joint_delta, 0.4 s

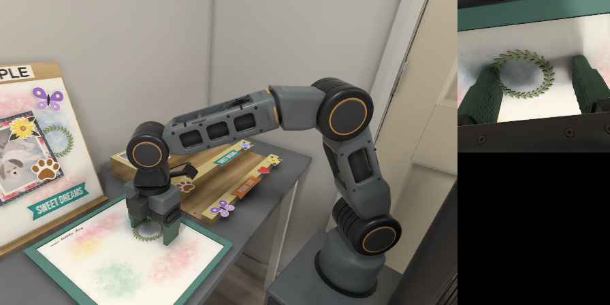R joints -49 23 87 0 70 -55, 377 366 17, 0 1 -100, -97 -23 0, 77. Torso joints 192. Base. Camera 6 596 416, 57 -69 -45, -74 -66 8

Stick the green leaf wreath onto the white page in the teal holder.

R500500497500503500500 B500500500
